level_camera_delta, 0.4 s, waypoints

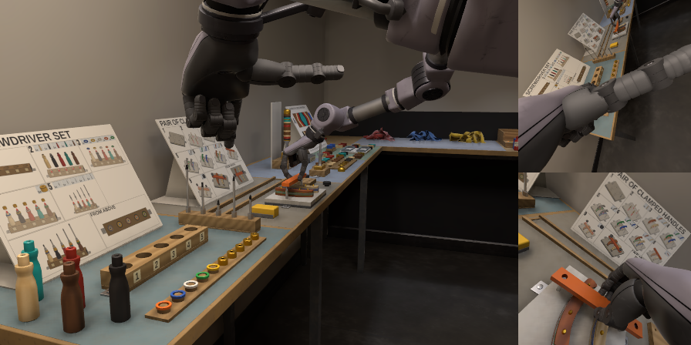R 113 270 1428, -1 100 0, -93 -1 37, 18, tips 15 29 124, 22 62 125, 5 63 125, -12 43 55, -28 41 51. L -24 73 507, 6 99 -16, 31 -17 -93, 76, tips 122 -1 32, 30 -143 97, 5 -40 64, -11 -38 59, -27 -36 55. Base. Camera 1196, 0 18 98, 100 0 0

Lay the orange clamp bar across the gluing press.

R503500502500500500485t504527490i499484494m500488495r500500500l500500500 L500500500t500500500i500500500m500500501r500501500l500501501 B500500500
